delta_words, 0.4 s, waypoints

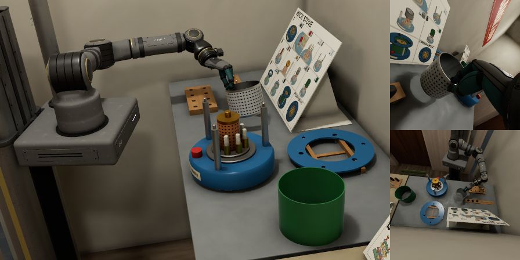R 49 624 1456, 24 90 -37, 47 -44 -76, 0, tips 11 31 104, 19 39 104, 6 42 105. Base. Camera 734, -5 46 89, 99 10 0

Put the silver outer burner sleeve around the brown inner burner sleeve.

R up 5 tipaway 0t505520492i499497499m499491495
